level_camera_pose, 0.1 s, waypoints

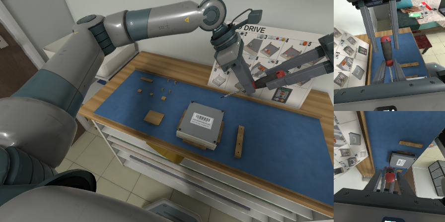R 316 277 359, -64 73 25, -37 -1 -93, 55. L 276 320 373, 63 74 -26, -39 1 -92, 26. Camera 511, 0 77 64, 100 0 0
R579569340436573525463499407055 L569580343563574474461501408026

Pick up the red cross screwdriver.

R575574341437573525462499407055 L569580343562574475462501408000
